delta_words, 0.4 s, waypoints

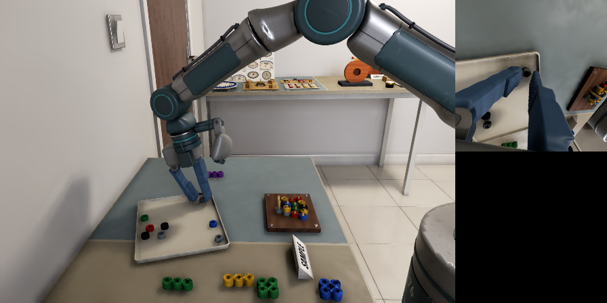R -70 406 712, 25 97 -5, 96 -25 -15, 19. Base. Camera 432, -1 38 93, 100 3 0

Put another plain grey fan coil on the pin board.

R down 12 B500500500
